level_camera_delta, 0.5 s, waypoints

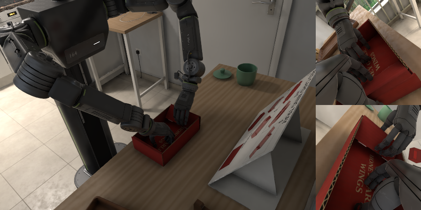R -58 667 636, 0 100 0, 85 0 52, 37, tips 13 14 105, 17 63 106, 3 63 105, -11 64 102, -24 65 92. L 29 637 731, 1 100 -1, 55 0 84, 44, tips 13 -7 105, 17 -60 105, 3 -68 105, -10 -70 102, -23 -71 92. Base. Camera 682, -6 61 79, 99 10 0

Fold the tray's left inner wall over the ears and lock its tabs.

R503511501500500500498t499502499i500500500m500501500r500500500 L501496493509499495474t500483497i500511498m500509499r500502500l500501500 B500500500
